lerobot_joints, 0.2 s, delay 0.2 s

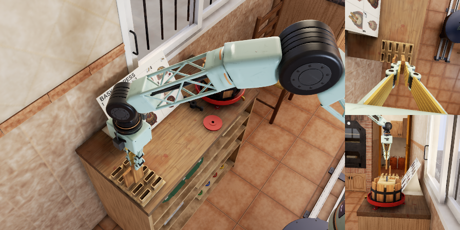R joints -32 49 73 0 58 121, 834 494 1094, 1 0 -100, -100 -1 -1, 11. Torso joints 216. Camera 375 819 2051, 41 -47 -78, -77 -64 -1
{"j1.pos": -31.6, "j2.pos": 48.6, "j3.pos": 73.0, "j4.pos": 0.0, "j5.pos": 57.9, "j6.pos": 120.9, "grip.pos": 6, "t1.pos": 216.5}

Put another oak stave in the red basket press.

{"j1.pos": -26.6, "j2.pos": 43.3, "j3.pos": 79.6, "j4.pos": 0.2, "j5.pos": 57.2, "j6.pos": 115.8, "grip.pos": 0, "t1.pos": 216.4}
